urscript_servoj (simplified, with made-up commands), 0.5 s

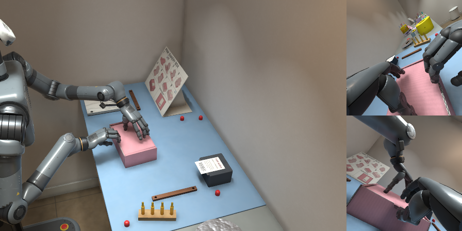R joints -15 25 -43 132 123 43 -109, 448 -10 951, 71 18 -68, 69 -2 72, 29, tips 17 24 124, 26 70 125, 6 69 125, -15 70 121. L joints 26 29 -35 109 50 -62 -12, 551 6 957, 9 -15 -98, -46 87 -17, 96, tips 16 14 121, 29 -106 123, 6 -107 125, -18 -107 121. Torso joints 730. Base. Camera 228 -1274 2059, 30 74 -60, 94 -35 4
right: servoj([-0.2608, 0.4416, -0.7581, 2.3065, 2.1444, 0.7572, -1.9080])
right: rq_move(178)
right: set_thumb([0.017, 0.024, 0.124])
right: set_index([0.026, 0.070, 0.125])
right: set_middle([0.006, 0.069, 0.125])
right: set_ring([-0.015, 0.070, 0.121])
left: servoj([0.4498, 0.5130, -0.6173, 1.9062, 0.8739, -1.0901, -0.2156])
left: rq_move(0)
left: set_thumb([0.016, 0.014, 0.121])
left: set_index([0.029, -0.106, 0.123])
left: set_middle([0.006, -0.107, 0.125])
left: set_ring([-0.018, -0.107, 0.121])
set_torso([0.730])
set_base([0.000, 0.000, 0.0000])

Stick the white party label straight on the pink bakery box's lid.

right: rq_move(179)
right: set_thumb([0.017, 0.024, 0.123])
left: servoj([0.5494, 0.5103, -0.5676, 1.9263, 0.7252, -1.2931, 0.1160])
left: rq_move(88)
left: set_thumb([0.016, -0.009, 0.124])
left: set_index([0.027, -0.085, 0.125])
left: set_middle([0.006, -0.085, 0.125])
left: set_ring([-0.016, -0.086, 0.121])
set_base([0.000, 0.000, -0.0003])
